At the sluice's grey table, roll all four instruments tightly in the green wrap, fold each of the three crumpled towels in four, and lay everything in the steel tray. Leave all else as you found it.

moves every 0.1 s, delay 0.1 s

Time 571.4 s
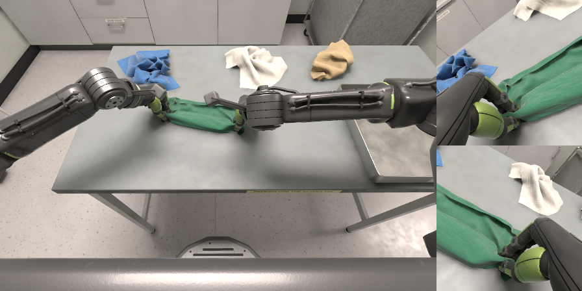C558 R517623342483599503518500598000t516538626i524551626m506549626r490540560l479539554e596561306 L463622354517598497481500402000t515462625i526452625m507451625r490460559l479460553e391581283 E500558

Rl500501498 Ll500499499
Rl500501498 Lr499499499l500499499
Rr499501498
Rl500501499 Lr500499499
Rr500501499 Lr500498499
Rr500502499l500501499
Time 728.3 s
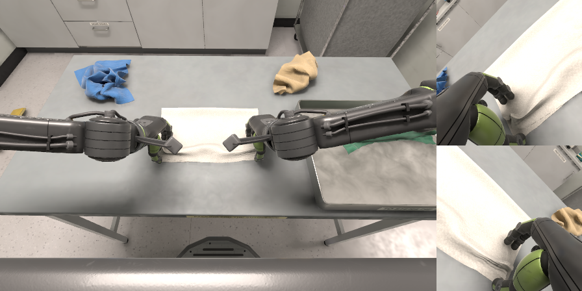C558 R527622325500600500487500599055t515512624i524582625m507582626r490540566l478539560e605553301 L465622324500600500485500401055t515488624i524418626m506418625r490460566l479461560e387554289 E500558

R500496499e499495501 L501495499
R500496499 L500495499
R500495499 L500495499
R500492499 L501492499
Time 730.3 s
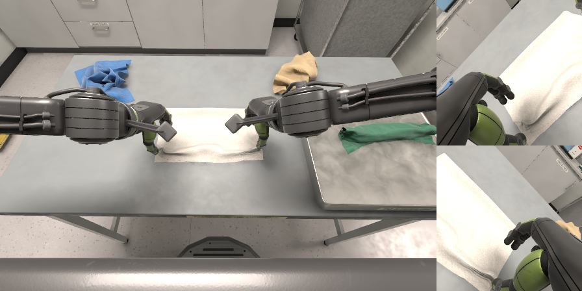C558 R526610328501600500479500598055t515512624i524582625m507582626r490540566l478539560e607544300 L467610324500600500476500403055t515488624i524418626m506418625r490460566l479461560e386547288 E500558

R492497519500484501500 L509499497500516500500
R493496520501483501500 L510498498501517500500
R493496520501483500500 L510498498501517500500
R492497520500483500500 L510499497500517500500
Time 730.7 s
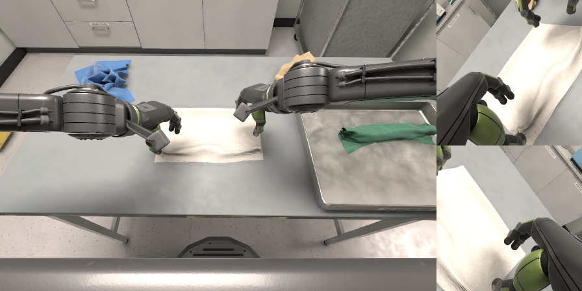C558 R523609336500600500456500590055t515512624i524582625m507582626r490540566l478539560e608543299 L471610323499600500453500411055t515488624i524418626m506418625r490460566l479461560e385546287 E500558

R492497519500483500500 L510499497500517500500
R492497519501483500500e494494504 L510499497500517499500
R491497519501483500500e491494506 L511499497500517499500
R490499517500483501500e490498507 L512500497500517500500
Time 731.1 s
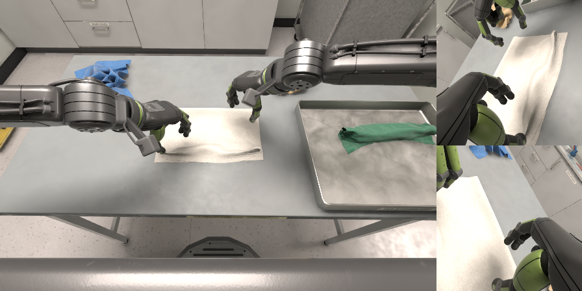C558 R519609344501600500437501577055t515512624i524582625m507582626r490540566l478539560e605541300 L474609322500600500435500424055t515488624i524418626m506418625r490460566l479461560e385545287 E500558

R488500514501482501500e488499508 L512501498500517500500
R487503511501482500500e487504509 L514503498500517500500e509494510
R485504508501483500500e486509510 L515504498500517499500e510494511
R483506505501483501500e486514510 L516504499500517499500
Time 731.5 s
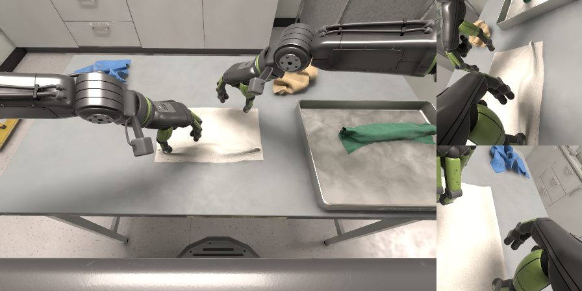C558 R513609351500600500417500555055t515512624i524582625m507582626r490540566l478539560e600540304 L481610322500600500416500446055t515488624i524418626m506418625r490460566l479461560e388543290 E500558

R483506505501483501500e485516510 L516505499501517499500
R484507504500483500500e484516509 L516506498501518499500
R483507504501482500500 L516506498500518499500
R483507504501482500500 L516505498500517500500
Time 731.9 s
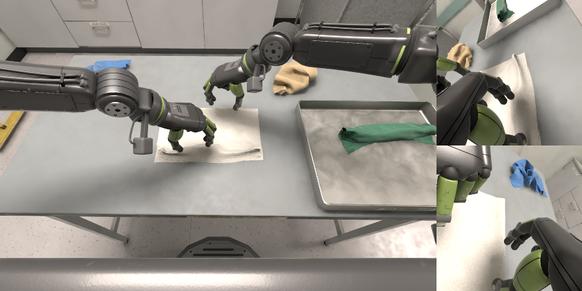C558 R506613354499600500405499532055t515512624i524582625m507582626r490540566l478539560e593546308 L488613321501600500404501471055t515488624i524418626m506418625r490460566l479461560e394542295 E500558

R483506504501483501500 L516505498501516500500
R485506503500485501500 L514505498501515499500
R487505503500488501500 L512504499500513499500
R491502502501491500500 L508502499500509500500
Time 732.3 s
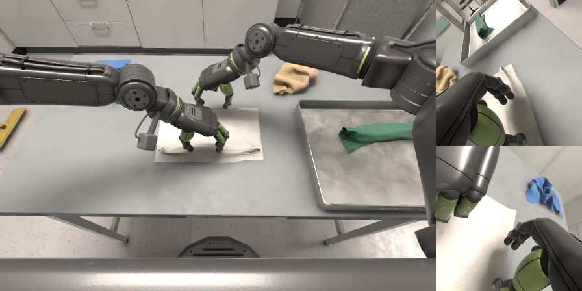C558 R498616356498600500400498509055t515512624i524582625m507582626r490540566l478539560e585554312 L494616321502600500400502494055t515488624i524418626m506418625r490460566l479461560e400544301 E500558

R495501500501494500500 L505501499500506500500
R498500499 L503500499
hold
hold
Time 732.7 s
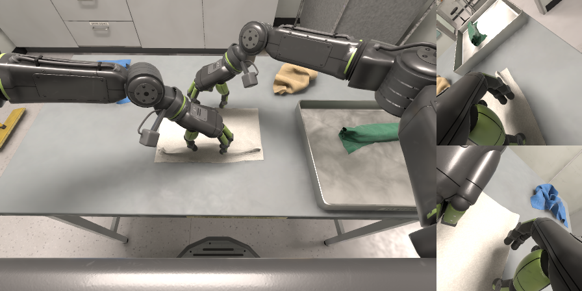C558 R496616356498600500400498501055t515512624i524582625m507582626r490540566l478539560e580557313 L496616321502600500400502501055t515488624i524418626m506418625r490460566l479461560e403547303 E500558

hold
R501505499 L500504500
R502511500 L500510501
R501513500 L500512501
R500510499e498502500 L500510500e502503502
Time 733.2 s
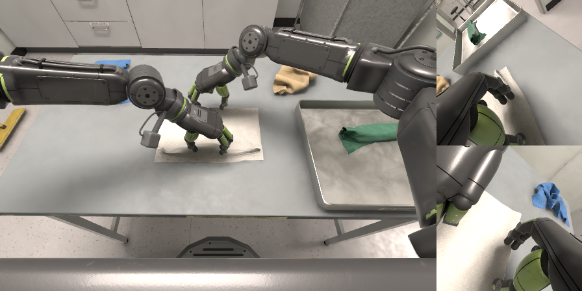C558 R496619356498600500400498501055t515512624i524582625m507582626r490540566l479539560e580558313 L496619322502600500400502501055t515488624i524418626m506418625r490460566l479461560e403548303 E500558

R500507499e498501500 L500507499
R501505499 L501505499
R501505499 L501504499
R501504499 L500503499
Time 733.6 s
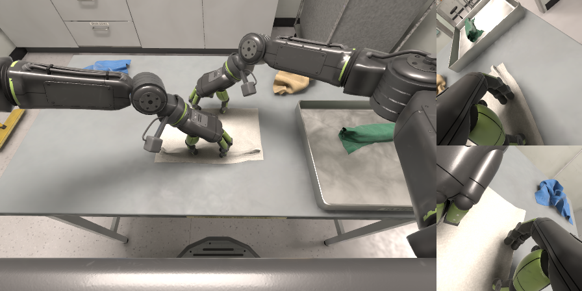C558 R496623356497600500400497501055t515512624i524582625m507582626r490540566l478539560e580560313 L496623322502600500400502501055t515488624i524418626m506418625r490460566l479461560e404549304 E500558

L500502499
Rm499501499
R500500499t499500500 L500500499
Lt500500501
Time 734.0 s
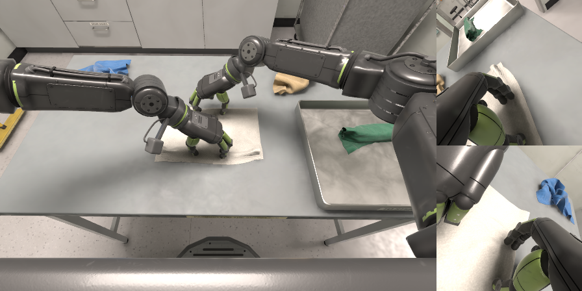C558 R497624356498600500400498501055t515512624i524582625m506582625r490540566l478539560e579561313 L496624322502600500400502501055t515488624i524418626m506418625r490460566l479461560e404550304 E500558

Rt500505500i500495500m500496500 Lt500495501i500505500m500505500
hold
Ri500495500 Lt500495500i500505500m500505500
Rt500505500i500495500m500496501 Li500506500m500505500
Ri500495500m500496501 Lt500495500m500505500
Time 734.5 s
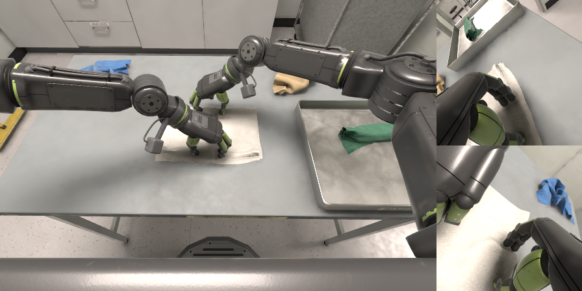C558 R497624356498600500400498501048t515515625i524577625m506578625r490540566l479539560e579561313 L496624322502600500400502501048t515486625i524423626m506423626r490460566l479461560e404550304 E500558

Rt500504500i500495500m500496500 Li500506500m500505500
Rt500504500i500495500m500495500 Lt500495500i500506500m500505500
Rt500505500i500495500m500494500 Lt500495500i500506500m500505500
Rt500505500i500495500 Lt501494500i500506500m500505500
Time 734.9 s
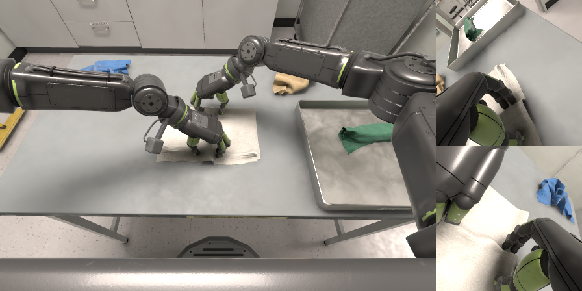C558 R497624356498600500400498501039t515518625i524571625m506573625r490540566l478539560e579561313 L496624322502600500400502501038t514483625i524429626m506429626r490460566l479461560e404550304 E500558

Rt500505500i500495500m500495500 Lt501494500i500506500m500505500
Rt500505500i500495500m500494500 Lt501494500i500506500m500505500
Rt500506500i500495500 Lt500493500i500507500m500506500
Rt500506500i500495500m500494500 Lt500493500i500507500m500506500
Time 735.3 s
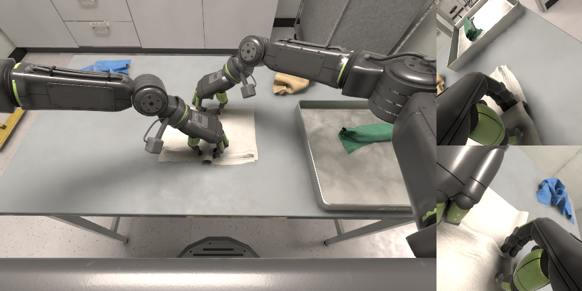C558 R497624356498600500400498501029t515522625i524565625m506567626r490540566l478539560e579561313 L496624322502600500400502501026t515477625i524437626m506435626r490460566l479461560e404550304 E500558

Rt500506500i500494500m500494500 Lt500493500i500507500m500506500
Rt500506500i500494500m500494500 Lt500493499i500507499m500506499
Rt500507500i500494500m500494500 Lt500492499i500508499m500506499
Rt500507499i499494499m500494499 Lt501492499i499508499m500505500
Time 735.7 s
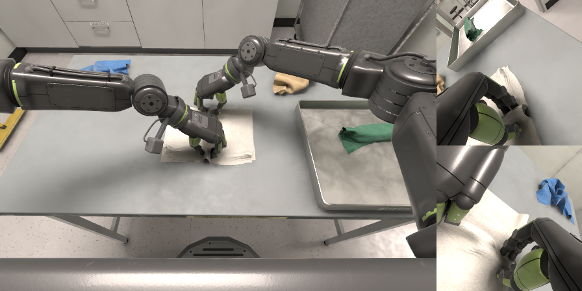C558 R496624356498600500400498501017t515528625i524559626m506560626r490540566l478539560e579561313 L496624322502600500400502501013t514471625i524443626m506442625r490460566l479461560e404550304 E500558

Rt500508499i499494499m500494499 Li499507499m500504501
Rt500507499i500494499m500494499 Lt501494499i499506498m500505500
Rt500506500i500495500m500495500 Lt501494500m500506500
Rt500506500i500495500m500494500 Lt501497499i499502499m500504499
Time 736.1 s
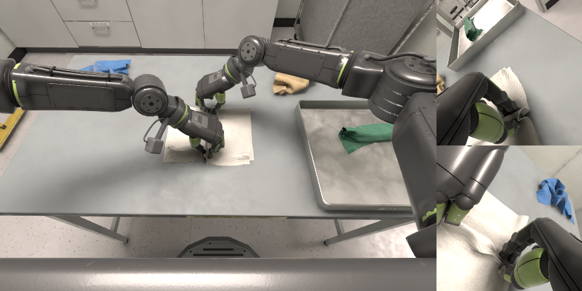C558 R496624356498600500400498501004t515534625i524553625m506554626r490540566l479539560e579561313 L496624322502600500400502501002t514466625i524450626m506448626r490460566l479461560e404550304 E500558

Rt500507499i499495499m500494499 Lt502488496i498506498m500505497r500500499l500500499
Rt500509498m500495498 Lt503476491i496512495m499510493r500500497l500500498
Rt502521493i497491497m499490495r500501498l500501498 Lt504468487i495516493m498514492l501500497
Rt503531487i495487494m498485491r500500497l501500497 Lr500500497
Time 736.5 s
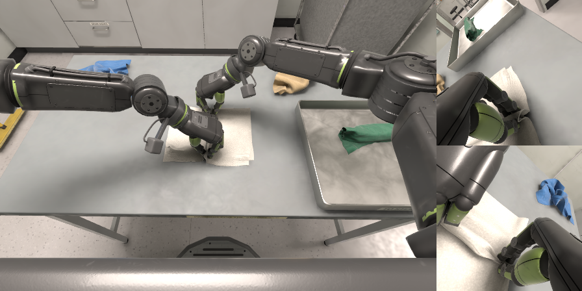C558 R496624356497600500400497501001t515534626i524549625m507552627r490540566l478539560e579561313 L496624322502600500400502501000t514466625i524451625m507450625r490460565l479461559e404550304 E500558

Rt504533485i495485493m498483490r500500497l501501497 Lr500500497l501499497
Rr500500497l501501497 Li496515493r500500497
Ri499484493r500500497 Lt505468486r500500497l500500498
Rr500500497l500500498 Lr500500497l500500498
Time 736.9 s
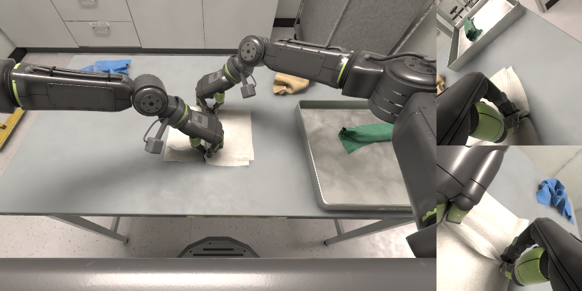C558 R496624356497600500400497501000t514536625i520550625m506552627r490540563l479540556e579561313 L496624322502600500400502501000t514466625i523452625m507451625r490460561l479460555e404550304 E500558

Rr500500497l500500498 Ll500500498
Rl500500498 Lr500499497l500499498
Rr500501497l500501498 Lm497514492
Rl500501498 Ll500499499
Rl500501498 Lr500499499l500499499
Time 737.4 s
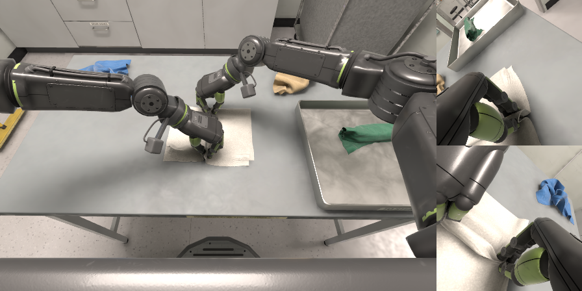C558 R496624356497600500400497501000t515536625i526548625m505552627r490541558l479541553e579561313 L496624322502600500400502501000t514465625i525452625m508451626r490459557l479460552e404550304 E500558

Rr500501499
Lr499499499l500499499
Rr499501499 Lr499499499
Rr499501499 Lr499498499
hold
Rr500501499
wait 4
R501496499 L500496499
R501492499 L500492498
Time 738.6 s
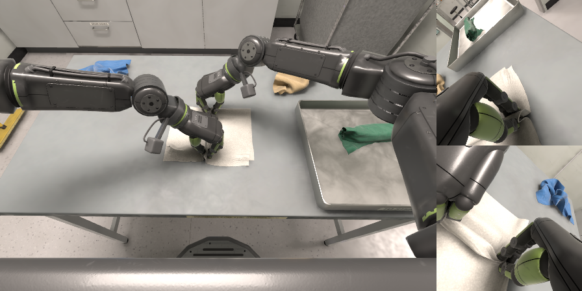C558 R496624356497600500400497501000t515536625i526548625m505552627r490543556l478542551e579561313 L496624322502600500400502501000t515466625i525452625m508451626r490457556l478458551e404550304 E500558

R501488499 L501489498
R501488499i493486494 L501489499
R500488499 L501489499
R500489499i493487494 L500489499
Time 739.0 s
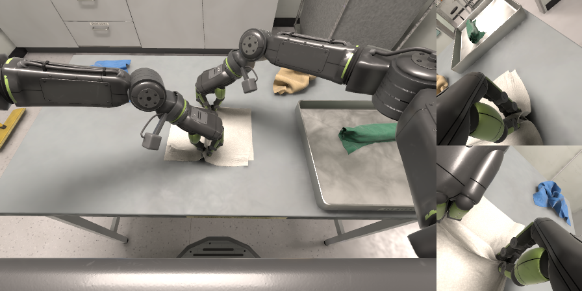C558 R497620356498600500400498501000t516537625i526547625m505551626r490543556l478542551e580559313 L496620322502600500400502501000t515466625i525452625m508451626r490457556l478458551e403548303 E500558

R500488499 L500489499
R501489499 L500490499
R501493499 L501494498
L501497498
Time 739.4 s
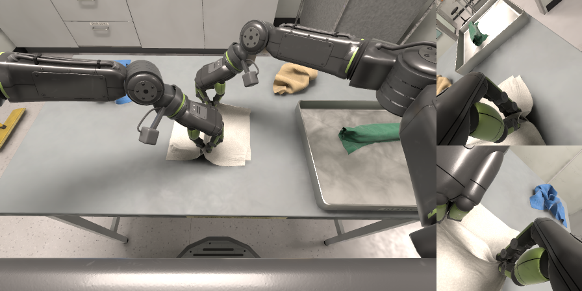C558 R497616356498600500400498501000t515537625i526547625m505550626r490543556l478542551e581556313 L496615322502600500400502501000t515466625i525452625m508451626r490457556l478458551e403547303 E500558

hold
R500499499
R500498499 L500499499
R500496499 L500496499
R500492499 L500492499
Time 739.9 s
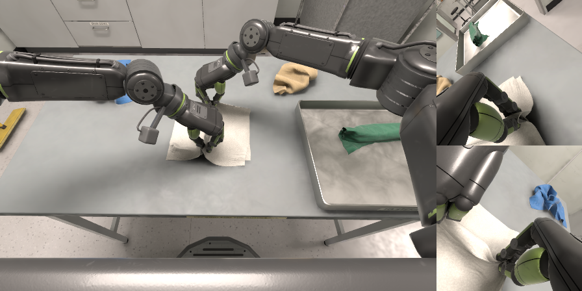C558 R496615356498600500400498501000t515537625i526547625m505550626r490543556l478542551e581556313 L496615322502600500400502501000t515466625i525452625m508451626r490457556l478458551e403546303 E500558

R500486499 L501487499
R501480499 L501481499e500489499
R501475499e500485501 L500476499
R501473499e500484501 L500473498
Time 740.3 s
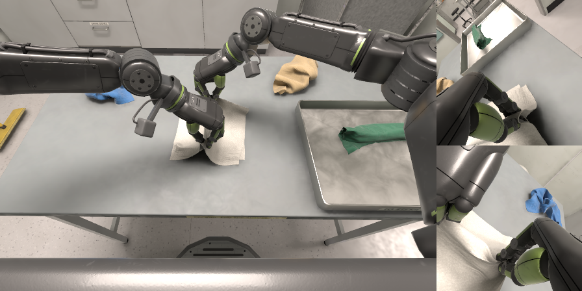C558 R496609356497600500400497501000t515537625i526547625m505550626r490543556l478542551e581554313 L496609322502600500400502501000t515466625i525452625m508451626r490457556l478458551e402543302 E500558

R500471499e499485500 L500471498
R500471499e499487500 L500471499
R500471499e500487499 L501471499
R500471499e499487499 L501472499
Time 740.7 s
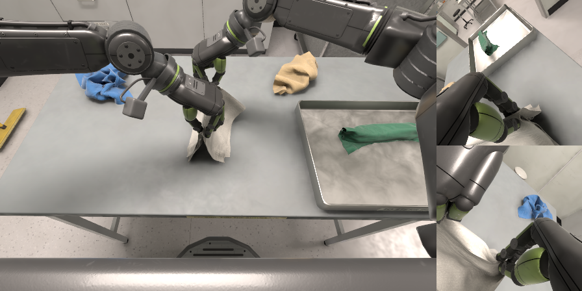C558 R496597356498600500400498502000t515537625i526547625m505550626r490543556l478542551e582547313 L496597322502600500400502501000t515466625i525452625m508451626r490457556l478458551e401538301 E500558

R501470500e497486500 L501471499
R501471499e498487499 L500471498
R500471499e497486499 L500471499
R500472499 L501473499
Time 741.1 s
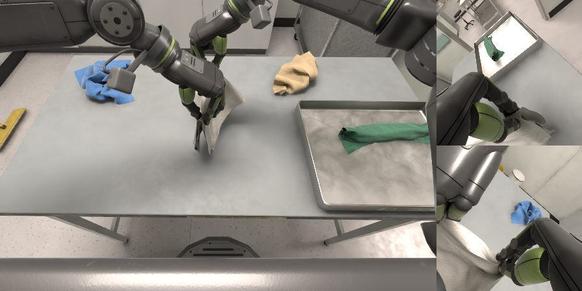C558 R497584356498600500400498502000t515537625i526547625m505550626r490543556l478542551e581540313 L496584322502600500400502501000t515466625i525452625m508451626r490457556l478458551e401532299 E500558

R500475499 L501475499
R500479499 L501478499
R501484499 L500485499
R501489499 L500490499
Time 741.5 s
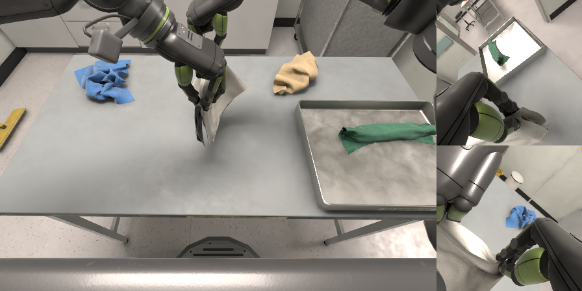C558 R496575357498600500400498502000t515537625i526547625m505550626r490543556l478542551e580535312 L496574322502600500400502501000t515466625i525452625m508451626r490457556l478458551e401528298 E500558

R500495499
hold
hold
hold
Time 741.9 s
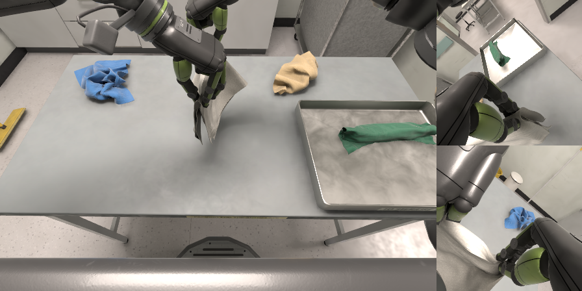C558 R496573357498600500400498502000t515537625i526547625m505550626r490543556l478542551e580534312 L496573322502600500400502501000t515466625i525452625m508451626r490457556l478458551e401528298 E500558

L501499498
hold
hold
hold
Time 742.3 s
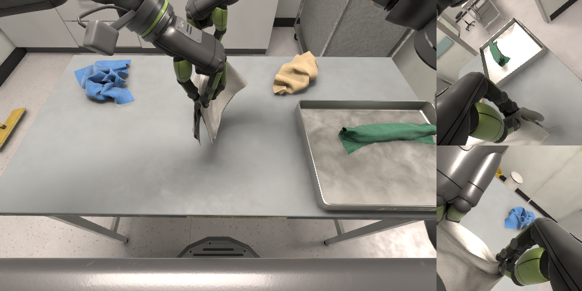C558 R496573357498600500400498502000t515537625i526547625m505550626r490543556l478542551e580534312 L496573322502600500400502501000t515466625i525452625m508451626r490457556l478458551e401528298 E500558

hold
hold
hold
hold
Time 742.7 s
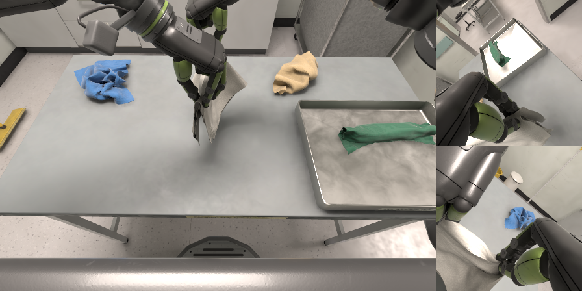C558 R496573357498600500400498502000t515537625i526547625m505550626r490543556l478542551e580534312 L496573322502600500400502501000t515466625i525452625m508451626r490457556l478458551e401528298 E500558

hold
hold
hold
hold
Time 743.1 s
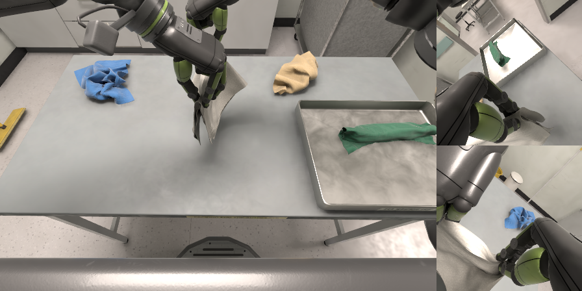C558 R496573357498600500400498502000t515537625i526547625m505550626r490543556l478542551e580534312 L496573322502600500400502501000t515466625i525452625m508451626r490457556l478458551e401528298 E500558

R501502498 L501501498
R502505498 L502505498
R503510497 L503510496
R504514495 L504514495e502502502
